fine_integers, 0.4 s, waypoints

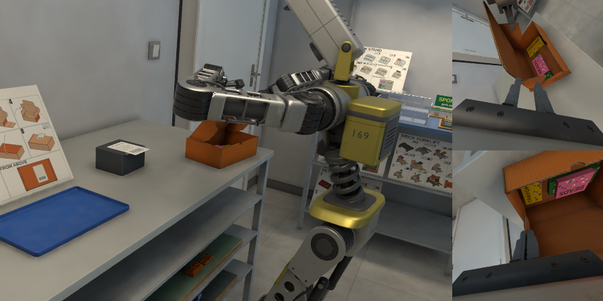R 442 -169 150, 69 -2 -72, 7 100 4, 2. L 432 74 208, 36 -65 -67, -44 51 -74, 27. Base. Camera -392 1252 540, 52 -80 -31, -82 -57 10
44207,-16874,15021,1043,23754,152,184,43196,7372,20808,-8632,26015,-12055,2698,0,0,0

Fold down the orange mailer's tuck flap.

44231,-16864,14966,1059,23764,140,0,43453,8704,22134,-11310,26066,-18572,3097,0,1,-1
